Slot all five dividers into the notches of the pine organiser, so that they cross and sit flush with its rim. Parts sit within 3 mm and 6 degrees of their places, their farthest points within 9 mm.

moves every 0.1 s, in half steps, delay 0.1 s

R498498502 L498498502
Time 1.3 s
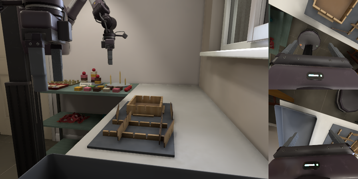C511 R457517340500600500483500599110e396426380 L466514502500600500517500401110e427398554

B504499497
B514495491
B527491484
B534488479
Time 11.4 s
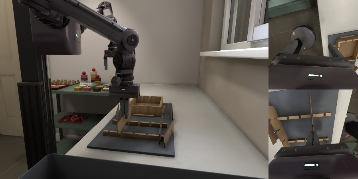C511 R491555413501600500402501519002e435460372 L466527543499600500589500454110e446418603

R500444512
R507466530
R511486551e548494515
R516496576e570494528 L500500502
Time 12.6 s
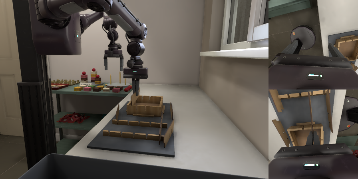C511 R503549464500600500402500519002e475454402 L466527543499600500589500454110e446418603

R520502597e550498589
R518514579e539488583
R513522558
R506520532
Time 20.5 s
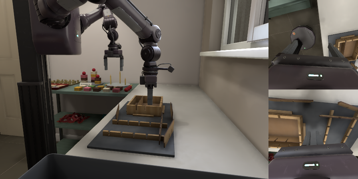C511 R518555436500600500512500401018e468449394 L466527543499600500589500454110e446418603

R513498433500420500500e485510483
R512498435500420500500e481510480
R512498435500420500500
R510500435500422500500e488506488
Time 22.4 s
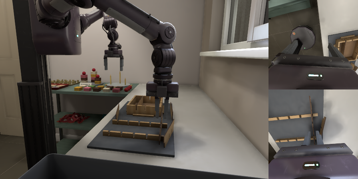C511 R525558406500600500598500480018e462453387 L466527543499600500589500454110e446418603

hold
hold
R498500502
R498504502
R498512502
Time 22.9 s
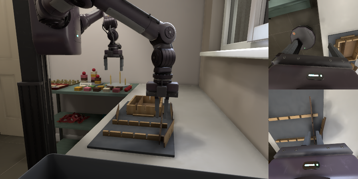C511 R525559406500600500598500480018e462454387 L466527543499600500589500454110e446418603

R498524502
R498532502
R498530502
R498522502500500498500
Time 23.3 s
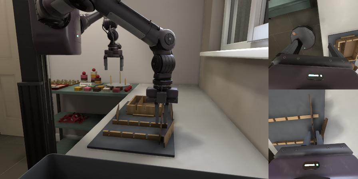C511 R525565406500600500598500480018e463456389 L466527543499600500589500454110e446418603

R498510502
R498500500500500500482
hold
R498498502
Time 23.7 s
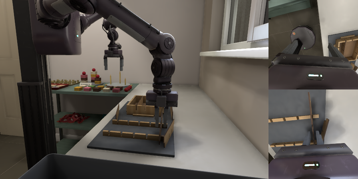C511 R525567406500600500598500480018e464457389 L466527543499600500589500454110e446418603

hold
hold
hold
R498496502
R498486502
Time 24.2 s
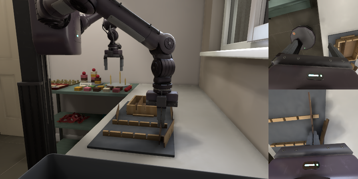C511 R525567406500600500598500480002e464457389 L466527543499600500589500454110e446418603

R498472502
R498448502
R498430502
R497432504500502500500
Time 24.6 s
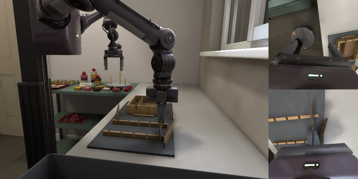C511 R525559406500600500598500480002e461453386 L466527543499600500589501454110e446418603

R496444509500508500500
R496466520500522500500
R496484532500536500500
R495496548500554500500
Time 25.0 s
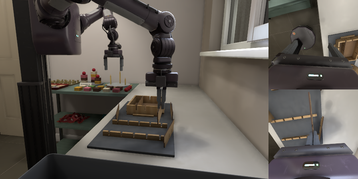C511 R524549410500600500594500465002e460451386 L466527543499600500589500454110e446418603

R493498560500568500500
R492498566500576500500e521504518
R494498566500578500500
R494496566500578500500
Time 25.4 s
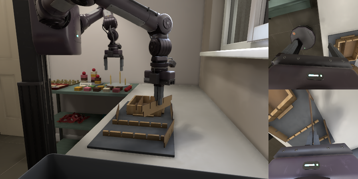C511 R523549423500600500561500421002e463453389 L466527543499600500589501454110e445419603

R492498566500578500500
R494500566500580500500
R493500568500580500500e529506528
R491498568500580500500e530494534
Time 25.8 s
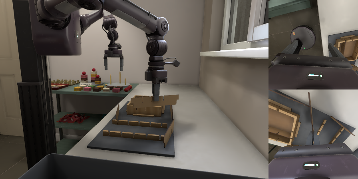C511 R522549435500600500514500401002e468455394 L466527543499600500589500454110e446418603

R494498566500580500500e530496534
R494498566500578500500e530496536
R494498566500578500500e529498538
R492498566500580500500e529498542
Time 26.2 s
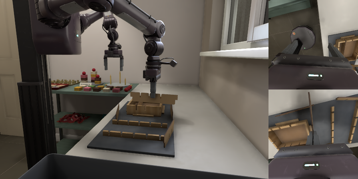C511 R521549452500600500450500414002e474454401 L466527543499600500589500454110e446418603

R492498566500580500500e528496544
R494498566500580500500e528496548
R494498566500580500500e526496546
R494498566500580500500e524504545
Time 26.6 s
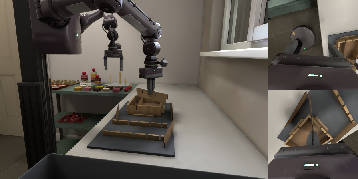C511 R519549466500600500409500458002e480453411 L466527543499600500589500454110e446418603

R494498564500578498500e522498547
R491508555500568500500e519506548
R493512546502558500500e513514537
R496518532502540500500 Le502502500
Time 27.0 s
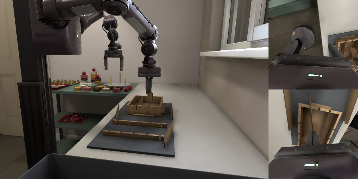C511 R518551479500600500400500508002e483454420 L466527543499600500589500454110e445419603

R497518518500524500500
R499510508
hold
R498498500500500498500
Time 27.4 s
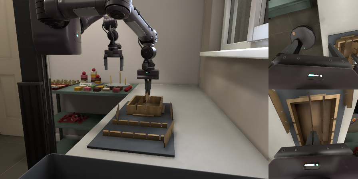C511 R518554481500600500402500519002e484455422 L466527543499600500589500454110e446418603

hold
hold
hold
hold
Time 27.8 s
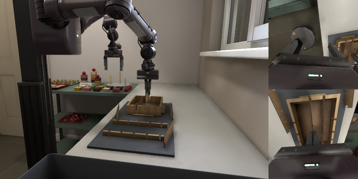C511 R518554481500600500402500519002e484455422 L466527543499600500589500454110e446418603

R499498496
R499500496
hold
hold
R498498500
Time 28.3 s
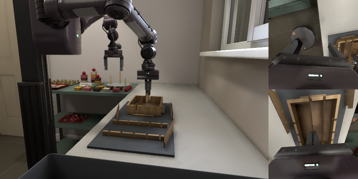C511 R518554481500600500402500519002e484455422 L466527543499600500589500454110e446418603

hold
R498500500
R498504500
R498510498
R498510498
R498510500
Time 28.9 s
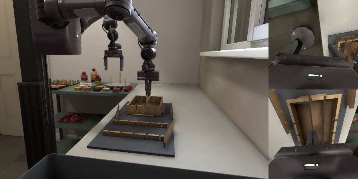C511 R519556481500600500402500519002e484456422 L466527543499600500589500454110e446418603

R498510500
R498510500
R498508500
R496510499
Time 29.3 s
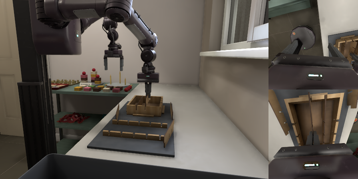C511 R519558481501600500402501519002e484458423 L466527543499600500589500454110e446418603

R496512499
R498514500
R498512500
R498512500
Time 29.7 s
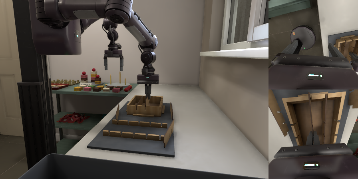C511 R518561481500600500402500519002e485459423 L466527543499600500589500454110e446418603

R498510500
R498512498
R498512498
R498512500
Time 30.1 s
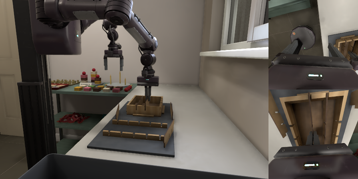C511 R518563481500600500402500519002e485460424 L466527543499600500589500454110e446418603

R498512500
R498512500
R498512498
R498512500
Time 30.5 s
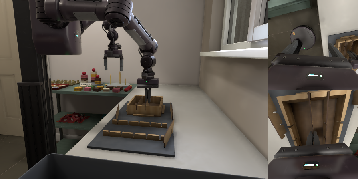C511 R518566481500600500402500519002e485462424 L466527543499600500589500454110e446418603

R498512500
R498512500
R498508498
hold
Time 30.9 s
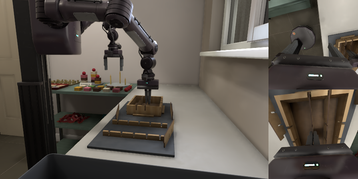C511 R518567481501600500402501519002e485463425 L466527543500600500589500454110e446418603

hold
R500500500
hold
hold
hold
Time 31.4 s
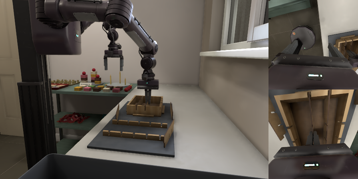C511 R518567481500600500402500519002e485463425 L466527543499600500589500454110e446418603

R498498500
hold
hold
hold
R498498500500500500516
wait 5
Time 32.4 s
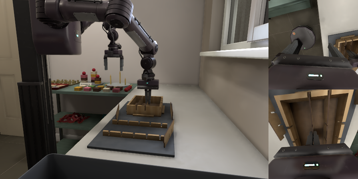C511 R518567481500600500402500519002e485463425 L466527543499600500589500454110e446418603

hold
hold
hold
R498496498
R498488498
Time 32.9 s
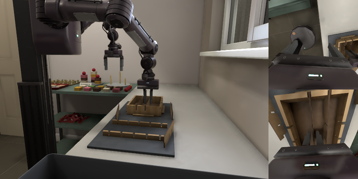C511 R519566481500600500402500519018e485462424 L466527543499600500589500454110e446418603

R496470497
R498448498
R505446493
R517462485
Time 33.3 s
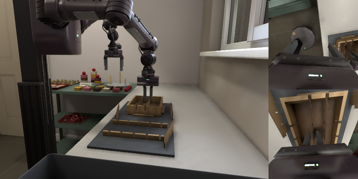C511 R519559481500600500402500519018e484458422 L466527543499600500589500454110e446418603

R536480470
R558492454500498500500
R572498442500496500500
R579498438500496500500
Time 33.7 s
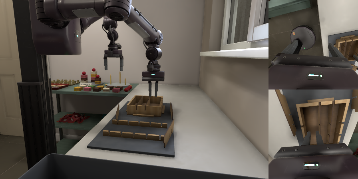C511 R531555472500600500402500518018e484457422 L466527543499600500589500454110e446418603

R572504440500496500500
R558516450500496500500
R539518467
R522512482
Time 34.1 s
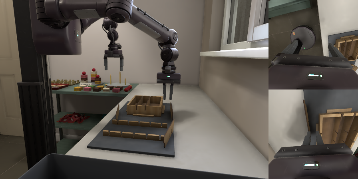C511 R545558461499600500401499515018e485459426 L466527543499600500589500454110e446418603

R507504493
hold
R498498500
hold
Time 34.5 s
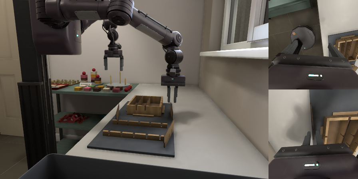C511 R546558460500600500401500515018e486460427 L466527543499600500589500454110e446418603

hold
R496502499
R496508499
R496520499
R496532499e503518519
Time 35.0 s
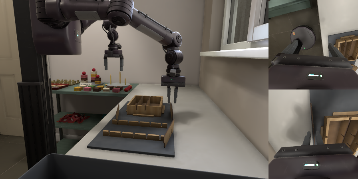C511 R546561460500600500401500515018e486461428 L466527543499600500589500454110e446418603

R498536500e502518523
R498530500
R498518500
R496508499500500498482
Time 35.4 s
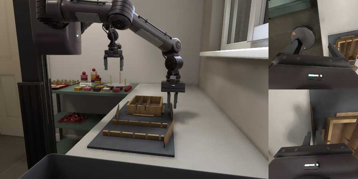C511 R546568460500600500401499515018e486464430 L466527543499600500589500454110e446418603

hold
hold
hold
R498498500
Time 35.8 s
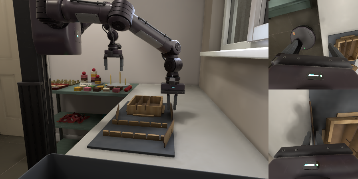C511 R546568460500600500401500515017e486464430 L466527543499600500589500454110e446418603

hold
hold
R496492499
R496480499
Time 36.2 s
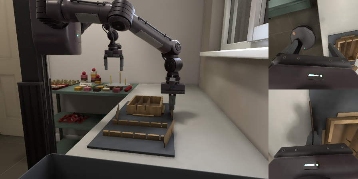C511 R546568460500600500401500515002e486464430 L466527543499600500589500454110e446418603

R498458500
R498436500
R496428499500498502500
R494434501498496502500
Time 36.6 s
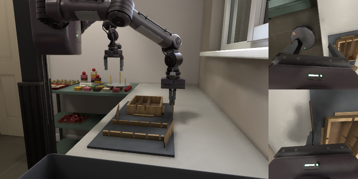C511 R546558460501600500401501515002e485457426 L466527543499600500589500454110e446418603

R486452508498488500500
R477474516500474500500
R465492526500454500500
R454498536500438500500
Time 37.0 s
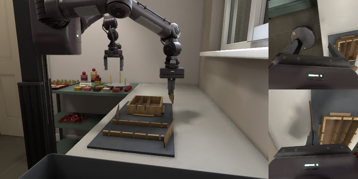C511 R542549463500600500400500494002e485452424 L466527543499600500589500454110e446418603

R447498543500428500500e499478504
R442498546500424500500e500478508
R442498548500422502500e502480513
R442498548500422502500e503480519
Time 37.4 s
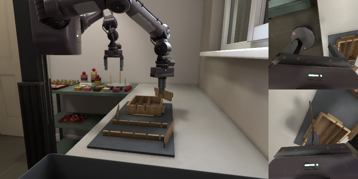C511 R532549472500600500415500447002e484447424 L466527543499600500589500454110e446418603

R442500548500424500500
R444500546502424500500
R452506540502432500500
R461518531500446500500
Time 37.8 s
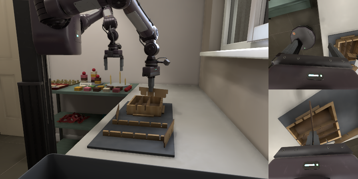C511 R520549482500600500458500409002e484444427 L466527543499600500589500454110e446418603

R472522519500464500500
R484516509500482500500
R493508505500494500500
R498502502500498500500
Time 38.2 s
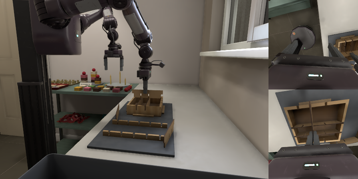C511 R515554486500600500480500402002e485445430 L466527543499600500589500454110e446418603

hold
hold
hold
R498504498
R496508497502500500500
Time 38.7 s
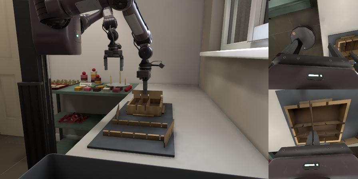C511 R515555486500600500480500402002e485445430 L466527543499600500589500454110e446418603

R496510497
R498510498
R498510500
R498510500
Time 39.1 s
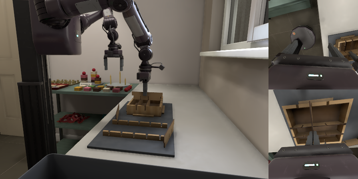C511 R515557486500600501481501402002e486447430 L466527543499600500589500454110e446418603

R498510498
R498512498
R498512498
R498512498
